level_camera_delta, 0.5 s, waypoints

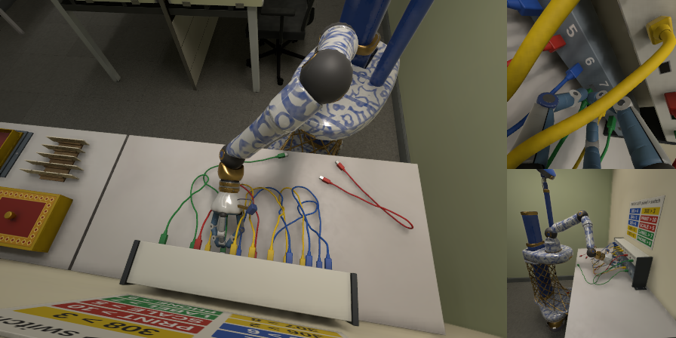R -121 682 87, -13 41 -90, -90 -44 -8, 4, tips 0 -15 145, 1 0 143, -11 8 145. Base. Camera 1566, -5 90 42, 100 5 0

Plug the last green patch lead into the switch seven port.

R500500497499501500497t500516492i483491487m521486485
